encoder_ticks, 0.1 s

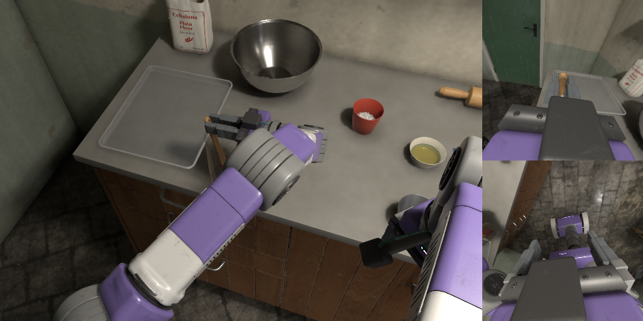R joints -45 33 -12 72 -10 86 36, 427 43 389, 0 0 -100, 0 -100 0, 94. L joints 7 63 -38 73 -60 90 137, 351 566 195, -70 70 -9, 71 71 0, 17. Torso joints 344. Camera 147 -60 936, 24 55 -80, 91 -42 -2
1534,2427,1907,2872,1937,3031,2454,94,2132,2762,1611,2874,1360,3068,3603,17,344

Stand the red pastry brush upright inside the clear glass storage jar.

1534,2428,1908,2870,1937,3032,2454,94,2132,2764,1611,2873,1361,3068,3603,39,344
